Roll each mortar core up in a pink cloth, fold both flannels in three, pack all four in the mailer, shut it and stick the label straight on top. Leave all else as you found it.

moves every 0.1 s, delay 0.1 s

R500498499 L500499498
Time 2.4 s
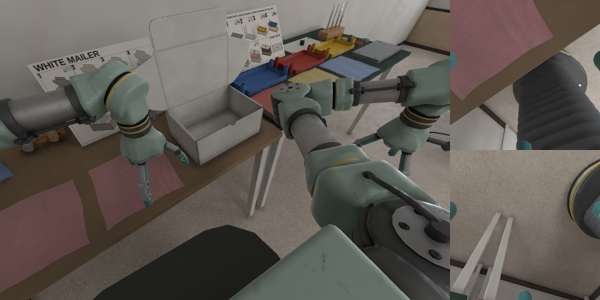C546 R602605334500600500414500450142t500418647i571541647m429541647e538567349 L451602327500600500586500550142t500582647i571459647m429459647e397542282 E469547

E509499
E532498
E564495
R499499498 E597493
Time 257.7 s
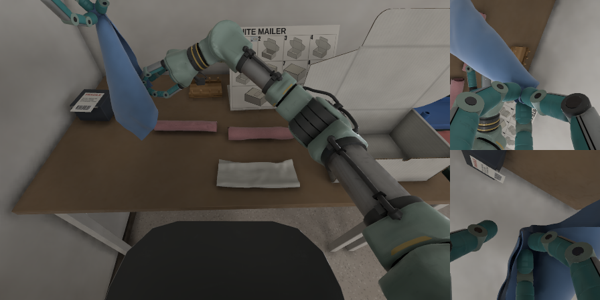C550 R448575370412547499501500400027t500459647i510506647m489506647e549569324 L440527355499574567423457547005t500504644i511493647m489492648e385517291 E500550

hold
hold
hold
hold
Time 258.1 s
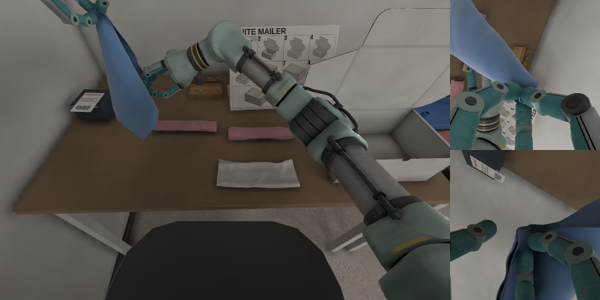C550 R448575370412547499501500400028t500459647i510506647m489506647e549569324 L440527355499574567423457547005t500504644i511493647m489492648e385517291 E500550

hold
R504496499
R507493500
R512489500 L501499499
R516487500e511491502
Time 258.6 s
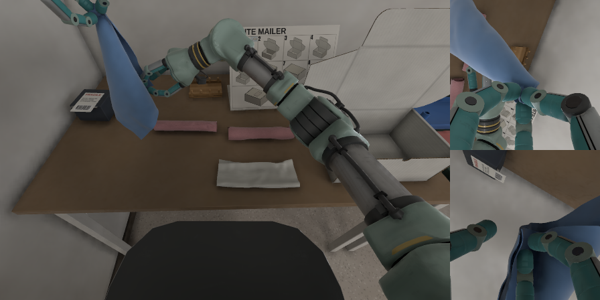C550 R450574371412547499501500400028t500459647i510506647m489506647e550569324 L440527355499574567423457547005t500504644i511493647m489492648e385517291 E500550

R520487499 L501500499
R522488498 L502500500
R524491497 L502501500
R525492496500500499500 L502502502
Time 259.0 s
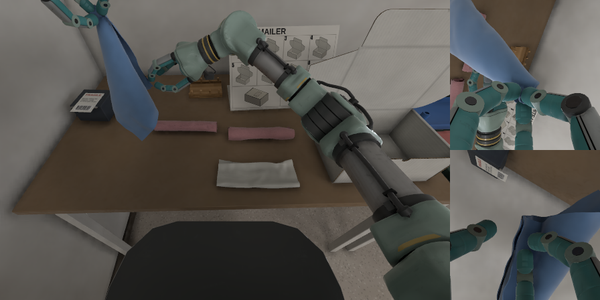C550 R456571371412547499501500400028t500459647i510506647m489506647e556567325 L440527355499574567423457547005t500504644i511493647m489492648e385517291 E500550

R529493494500500495500 L504505507499500500500
R532494492500499490500 L506508512498500500500
R534494491500499486500 L508512517497500500500
R534494490500500483500 L509515519496500500500
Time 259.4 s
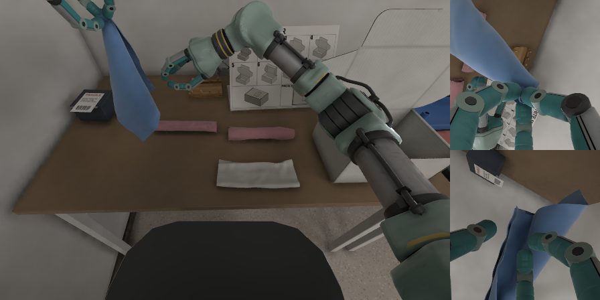C550 R466569369415553499501500400028t500459647i510506647m489506647e564564325 L442530358499575566423458548005t500504644i511493647m489492648e386518293 E500550

R532495489500500481500 L510516520496500500500
R531495488500500480500 L510517520496500500500
R531496488500499480500 L510516519496500500500
R531496487500499480500 L509516517496500500500
